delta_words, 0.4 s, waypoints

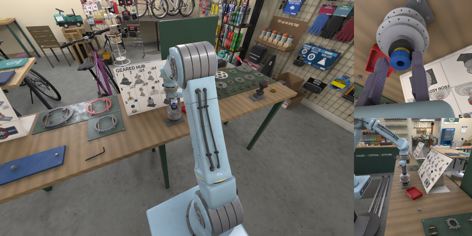R -33 496 612, 0 100 0, -100 0 -4, 36. Camera 641, 0 71 71, 100 0 0

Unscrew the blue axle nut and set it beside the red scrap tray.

R right 6 away 12 cw 53
